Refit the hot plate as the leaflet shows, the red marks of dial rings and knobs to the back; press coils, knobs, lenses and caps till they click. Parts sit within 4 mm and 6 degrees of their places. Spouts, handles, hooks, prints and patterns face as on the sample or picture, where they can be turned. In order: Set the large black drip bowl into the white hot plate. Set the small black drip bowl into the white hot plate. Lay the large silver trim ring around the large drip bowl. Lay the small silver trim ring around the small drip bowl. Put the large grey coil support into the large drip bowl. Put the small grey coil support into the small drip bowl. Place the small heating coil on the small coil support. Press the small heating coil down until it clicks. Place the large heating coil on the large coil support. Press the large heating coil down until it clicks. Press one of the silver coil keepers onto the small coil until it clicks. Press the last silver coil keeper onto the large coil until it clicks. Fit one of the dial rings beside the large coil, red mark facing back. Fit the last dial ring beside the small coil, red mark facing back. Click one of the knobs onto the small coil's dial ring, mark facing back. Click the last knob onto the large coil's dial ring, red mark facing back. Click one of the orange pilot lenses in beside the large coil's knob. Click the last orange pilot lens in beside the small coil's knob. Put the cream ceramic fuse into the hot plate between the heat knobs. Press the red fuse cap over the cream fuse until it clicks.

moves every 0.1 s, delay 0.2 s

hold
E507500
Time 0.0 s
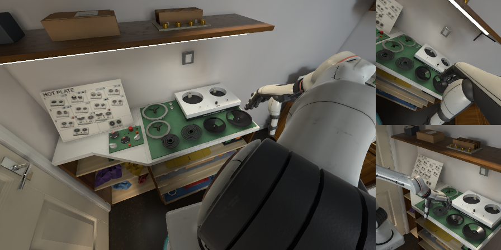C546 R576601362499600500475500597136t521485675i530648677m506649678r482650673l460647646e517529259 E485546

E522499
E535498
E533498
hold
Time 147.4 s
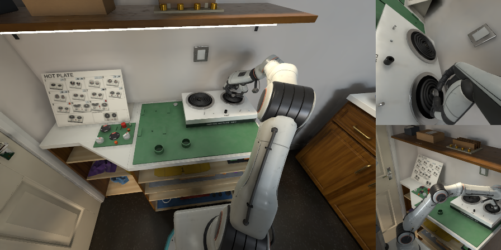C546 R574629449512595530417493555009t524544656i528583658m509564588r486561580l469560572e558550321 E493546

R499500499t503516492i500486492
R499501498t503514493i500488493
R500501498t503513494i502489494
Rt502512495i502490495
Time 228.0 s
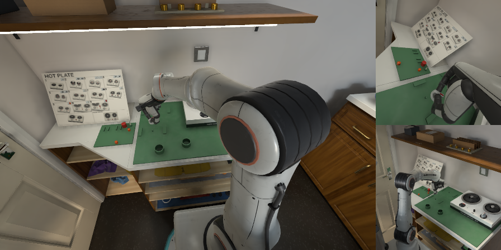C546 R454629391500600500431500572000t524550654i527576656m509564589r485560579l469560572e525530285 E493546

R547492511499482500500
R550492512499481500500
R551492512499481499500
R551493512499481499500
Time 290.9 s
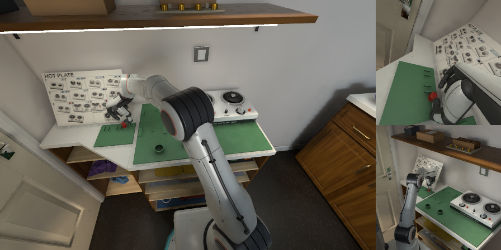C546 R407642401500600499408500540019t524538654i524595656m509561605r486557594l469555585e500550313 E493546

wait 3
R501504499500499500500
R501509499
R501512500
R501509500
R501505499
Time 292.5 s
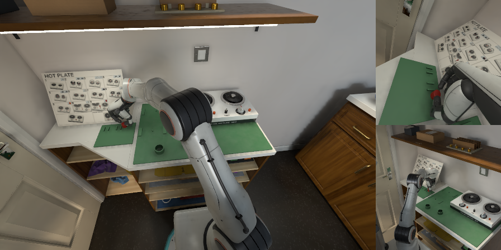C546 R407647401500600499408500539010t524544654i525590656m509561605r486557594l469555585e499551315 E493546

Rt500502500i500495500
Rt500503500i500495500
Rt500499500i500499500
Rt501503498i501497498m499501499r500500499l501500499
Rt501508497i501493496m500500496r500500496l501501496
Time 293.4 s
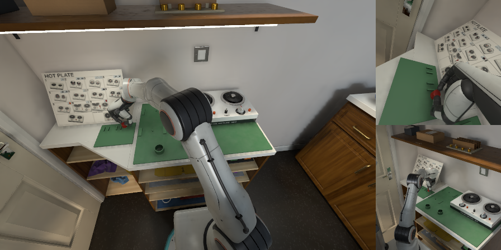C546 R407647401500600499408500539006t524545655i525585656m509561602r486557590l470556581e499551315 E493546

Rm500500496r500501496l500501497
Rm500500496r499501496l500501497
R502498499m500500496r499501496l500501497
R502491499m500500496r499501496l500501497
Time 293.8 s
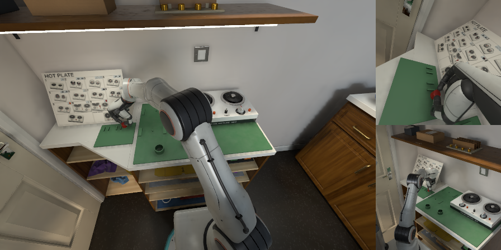C546 R407647401500600499408500539006t524545655i525585657m509561596r486557586l470557577e499551315 E493546

R502482499
R505470500m500502498r500502498l500501498
R511464500
R523463501500501500500
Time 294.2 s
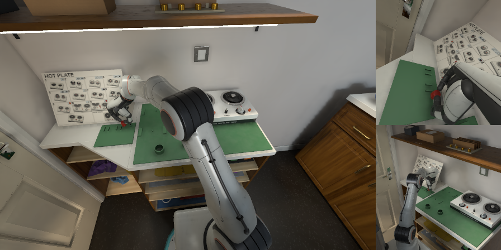C546 R407644401500600500408500539006t524545655i525585657m509562591r486558581l469559573e500550314 E493546

R535467502m500501499r499502499
R546476503499501500500
R552486504499502499500
R555492504499502499500
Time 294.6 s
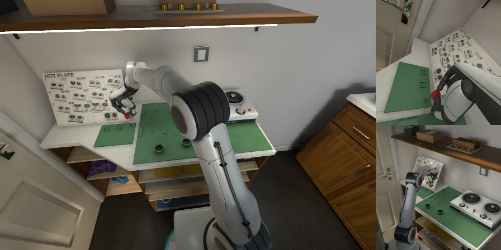C546 R419628402499600500409499540008t524545655i525585657m509564589r485561580l469560572e506544309 E493546

R556494503
R556494503499502499500
R556494503499502499500
R557494504500502499500
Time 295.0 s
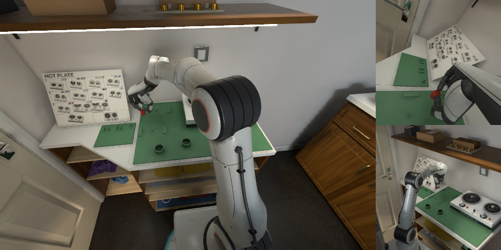C546 R442624404499600500410499543008t524545655i525585657m509564589r485561580l469560572e517538304 E493546

R557495504500502499500
R557494503499502499500
R557494503
R557494504499501499500
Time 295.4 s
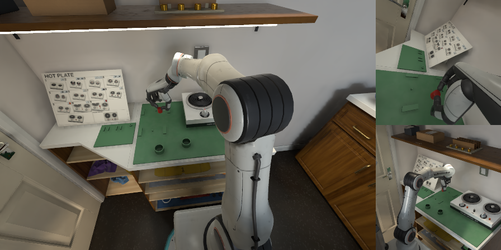C546 R465622406499600500411499546008t524545655i525585657m509564589r485561580l469560572e525534299 E493546

R556495504499502499500
R557494504
R557495503499502499500
R556495503499502499500
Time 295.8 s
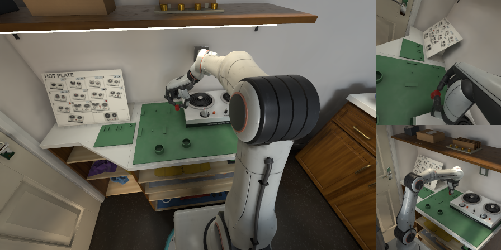C546 R489619408499600500412499548008t524545655i525585657m509564589r485561580l469560572e531533296 E493546

R556494504500502499500
R556494504500502499500
R556495503499502499500
R556495504
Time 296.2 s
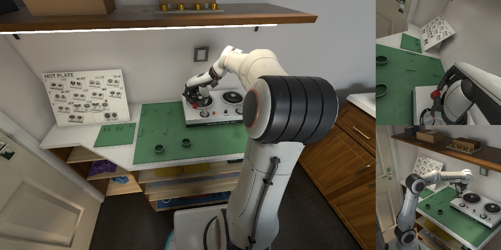C546 R510617409498600500414499550008t524545655i525585657m509564589r485561580l469560572e537533296 E493546

R556495504499502499500
R556495504
R553496503500502499500
R547502503
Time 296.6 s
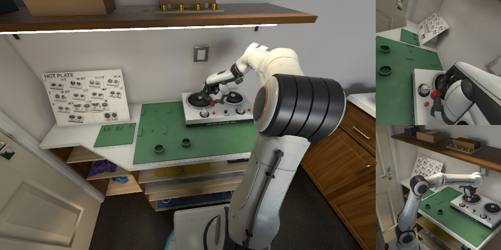C546 R534615411499600500415499553008t524545655i525585657m509564589r485561580l469560572e543534298 E493546

R536510502499501499500
R520514501
R507514500
R501508499
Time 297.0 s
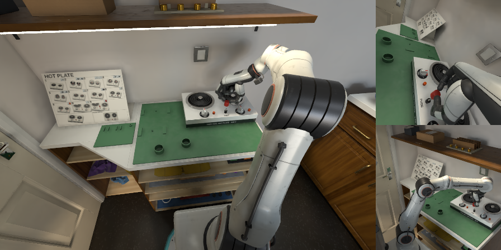C546 R555617412499600499416499555008t524545655i525585657m509564589r485561580l469560572e549537303 E493546

hold
hold
R499499499t503513495
hold
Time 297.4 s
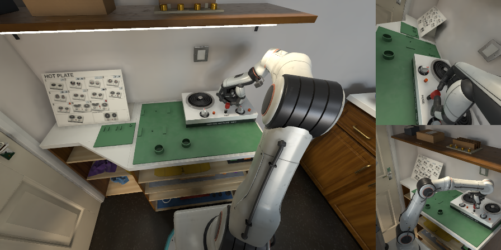C546 R556620412499600499416500555008t524545655i525585657m509564589r485561580l469560572e550538304 E493546

hold
hold
hold
Rt500509496i501493497
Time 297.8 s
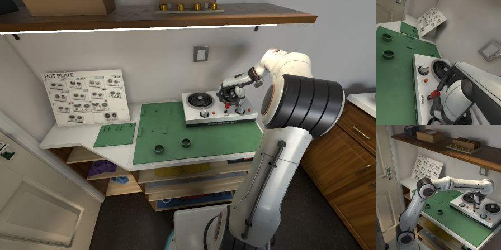C546 R556620412499600499416500555007t525546655i525585657m509564589r485561580l469560572e550538304 E493546

Rt500506497i501495498
hold
hold
hold
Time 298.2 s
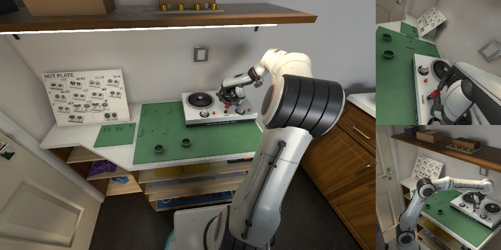C546 R556620412499600499416500555007t525546655i525585657m509564589r485561580l469560572e550538304 E493546

hold
R499499498
hold
hold
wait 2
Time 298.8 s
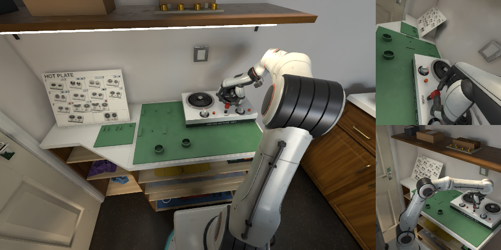C546 R555620412499600499416500555007t525546655i525585657m509564589r485561580l469560572e550537304 E493546

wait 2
R500503499501501501500
R500507499502501502500
R501508499
R501507499
R500507498
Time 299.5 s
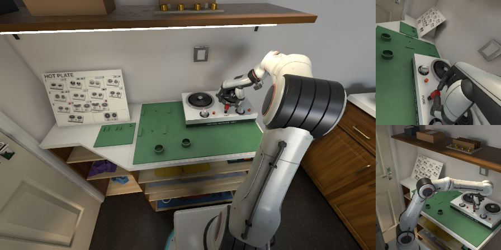C546 R555621412498600500417498555007t525546655i525585657m509564589r485561580l469560572e550537304 E493546

R500507498
R500506499
R500506499
R499503499
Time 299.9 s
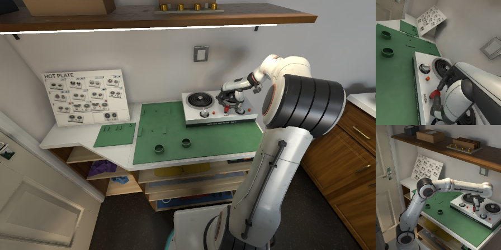C546 R555625412498600501417498555007t525546655i525585657m509564589r485561580l469560572e550538304 E493546

hold
hold
hold
R500501499t500508497i501492497
R500504499t501510496i502491496
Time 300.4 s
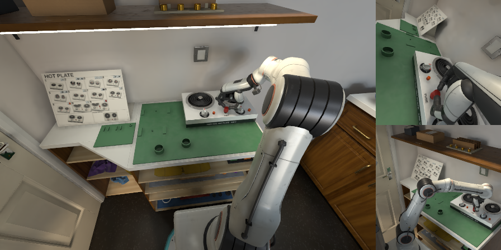C546 R555627412498600501417498555008t525546655i525585657m509564589r485561580l469560572e550538305 E493546

R500507499t501511495i502490495
R500509499t501514494i502488494
R500512499t501516494i502486493
R501513499t502517493i503485493
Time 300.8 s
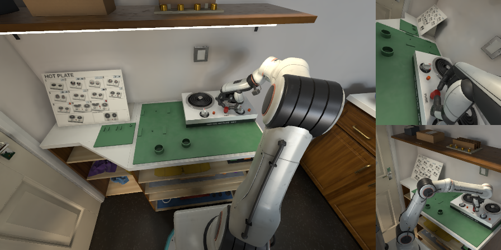C546 R555627413497600501417497555008t525545654i526585657m509564589r485561580l469560572e550538305 E493546

R501514499t501514495i502487494m500500501l501499501
Rt501511497i502489496m500499502r500499502l501499502
R500514499t501507499i501492498m500499504r500499503l501499503
Rt501504500i501495499m500499505r500498504l501499504
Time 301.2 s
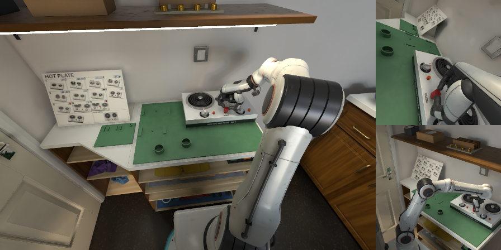C546 R555628413497600502417497555007t525546653i525585655m509564589r485561580l469559572e550538305 E493546

Rt500504501i500496500m500499506r500498505l501498504
R500501500500500500500
R500503499499500500500m500500504r500499503l501499503
R501503499m500500503r500500502
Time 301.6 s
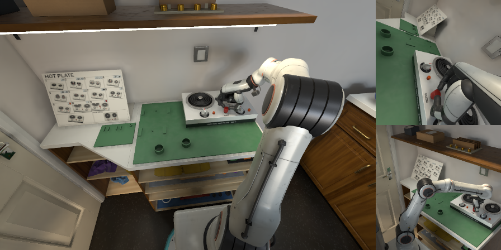C546 R555628413497600502417497555007t525545652i525585655m509562595r486559585l469557577e550538305 E493546

R501500499t500504499r500500502
R500498499
R500498499i501496498
hold
hold
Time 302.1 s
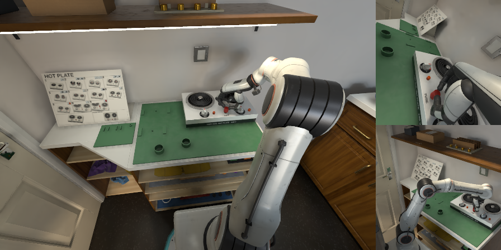C546 R555627412497600501417497555006t524546654i525585657m509562599r486558588l470556580e550538305 E493546

hold
R500497499
hold
hold
hold
hold
R500499499
hold
R500499499500500500500
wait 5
Rt500503499i500497499
R500498499t500501500i500499500
R500497499t500499500i500501500
Rt500498500i500502500
R500497498t500497500i500503500
Rt500496500i500503500
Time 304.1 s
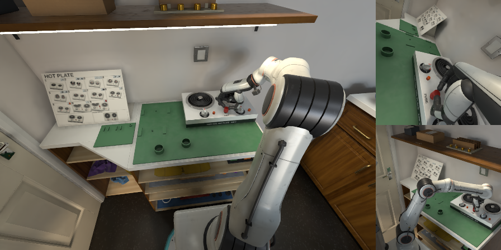C546 R555627412497600501417497556006t525546655i526585657m509562599r486558588l470556580e550538304 E493546

R501497498t500492501i499507500m500500501r500500501l500500501
Rt500489502i499507500m500500503r500500503l500500502
Rt500488502m500500504l500500502
Rt499488501m500500504r500500503l501500502
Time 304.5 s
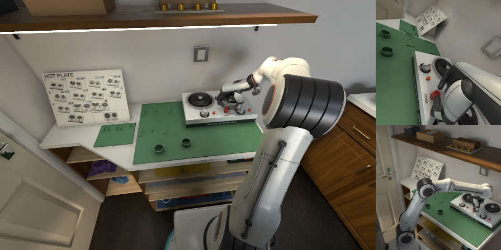C546 R555627412497600501417497555011t524544655i525591657m509562600r486558589l469556580e550538304 E493546

Rt500494499r500499502l501500502
Rt500503498m500500502r500499502
Rt500505499l500499502
hold
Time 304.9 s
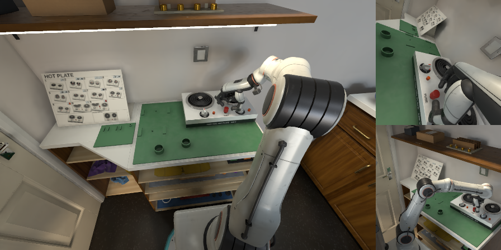C546 R555626412497600501417497556023t524533656i524594657m509562604r486558593l470556583e550538304 E493546

R500497499t500502500
R500491499l501500500
R500484498
R503475496
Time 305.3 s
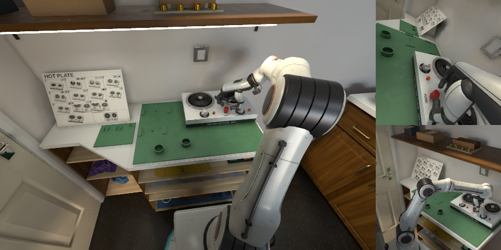C546 R555626412497600501417497555019t524538655i524594657m509562605r486557593l469555585e550538304 E493546

R509470491t500497500i499504500
R520473481t499495500i499505500
R529478472
R535484467499500500500
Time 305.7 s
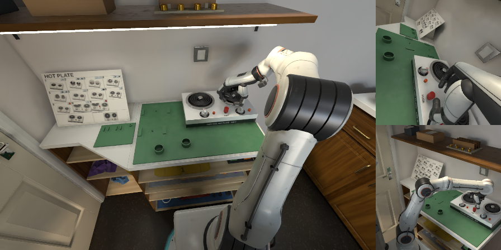C546 R557617410497600501417497556019t524538655i524595657m509562605r486557593l470555585e550536302 E493546

R535486467t500499500
R536487467
R534488468
R529489472
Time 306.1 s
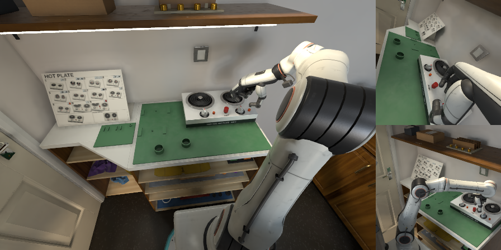C546 R573608396497600502417497556026t523533655i524599657m509562605r486557593l470555585e551534294 E493546

R523493477
R515500486
R507506493
R502505497
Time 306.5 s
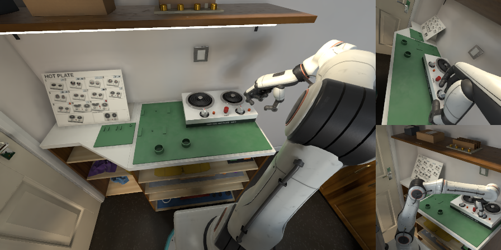C546 R584604385497600502417497556026t523533655i524599657m509562605r486557593l470555584e553533289 E493546

hold
hold
hold
hold
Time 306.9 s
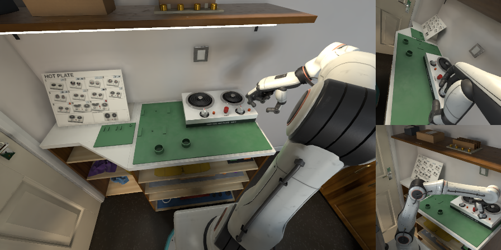C546 R586606384497600501417497556026t523533655i524599657m509562605r486557593l470555584e553533289 E493546

hold
hold
hold
hold
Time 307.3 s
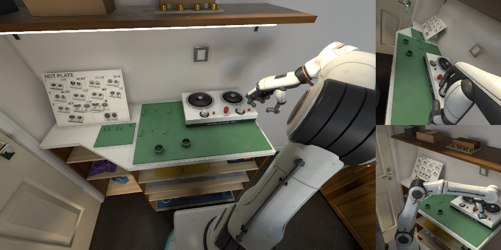C546 R586606384497600501417498556026t523533655i524599657m509562605r486557593l470555584e553533289 E493546

hold
hold
hold
hold
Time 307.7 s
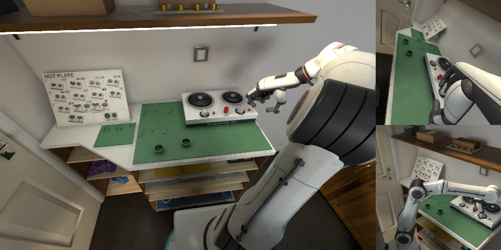C546 R585606384497600501417498556026t523533655i524599657m509562605r486557593l470555584e553533290 E493546

done
